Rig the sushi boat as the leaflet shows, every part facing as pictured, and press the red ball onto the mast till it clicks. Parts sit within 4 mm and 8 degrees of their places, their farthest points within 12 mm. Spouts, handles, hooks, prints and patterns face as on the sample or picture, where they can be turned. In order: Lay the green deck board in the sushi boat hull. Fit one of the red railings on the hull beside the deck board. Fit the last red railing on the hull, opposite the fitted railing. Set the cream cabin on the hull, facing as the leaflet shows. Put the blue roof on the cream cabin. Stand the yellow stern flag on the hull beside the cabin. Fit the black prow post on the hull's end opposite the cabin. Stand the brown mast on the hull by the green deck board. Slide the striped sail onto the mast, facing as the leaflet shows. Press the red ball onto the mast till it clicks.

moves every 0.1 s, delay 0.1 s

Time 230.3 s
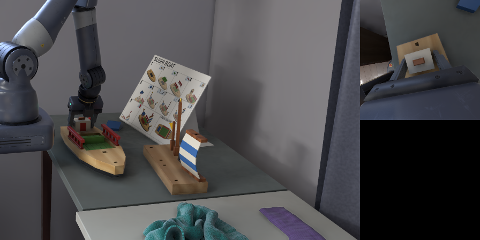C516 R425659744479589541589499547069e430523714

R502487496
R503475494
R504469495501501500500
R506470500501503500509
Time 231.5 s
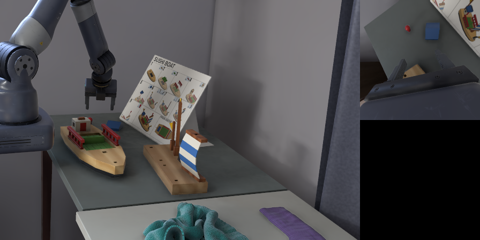C516 R439647770494583555599500511078e422518714

R520523542505517499500
R518524538505516499500
R513522529504512499500
R508518519502506499500
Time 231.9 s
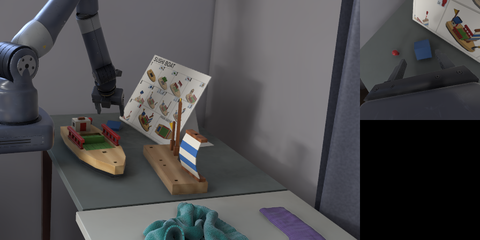C516 R447657788508579561599500486078e426530728

R504510509501503499500
R502503502
hold
hold
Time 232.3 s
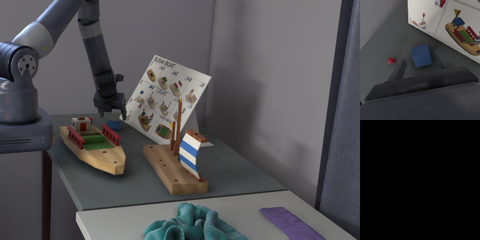C516 R449661791512578561598499482078e426535733

R500506501
R501513504
R501516506
R501515506
R501514505
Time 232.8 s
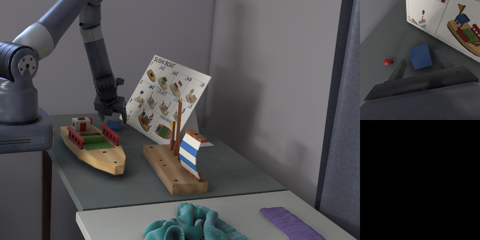C516 R449666793512578561598499483078e428539736

R501511504500500500460
R500507502500500500460
R500502501500500500460
R500500499500500500460
